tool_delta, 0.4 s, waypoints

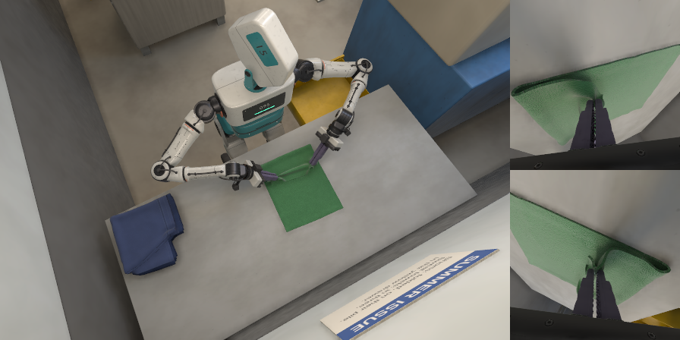R 62 1298 421, 70 71 11, -44 31 84, 6. L 254 1299 496, -45 71 -55, 50 -31 -81, 3. Base. Camera 2154, -2 94 33, 100 2 0

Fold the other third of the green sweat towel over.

R503499502502500502502 L503501504499500498497 B500500500
